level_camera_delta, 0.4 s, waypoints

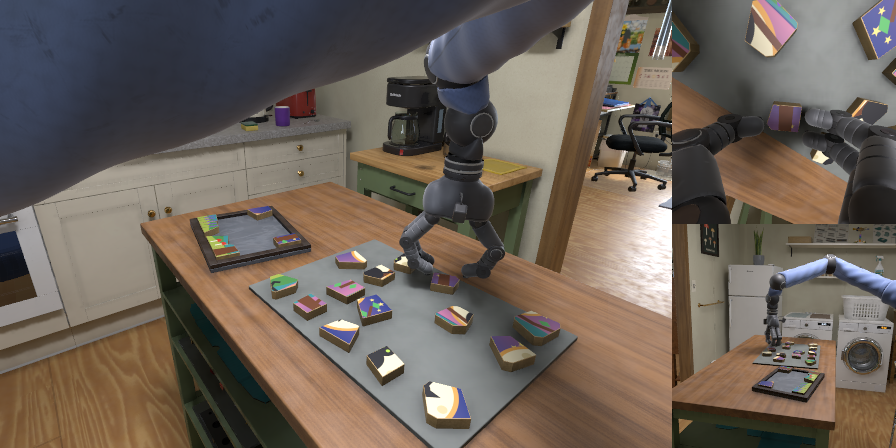R 198 361 633, -2 100 1, -95 -3 30, 47, tips 0 -36 159, 15 34 160, -15 34 160. Base. Camera 403, 0 39 92, 100 0 0

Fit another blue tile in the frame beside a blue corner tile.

R501517502500500500501t500500500i500500500m500500500 B500500500
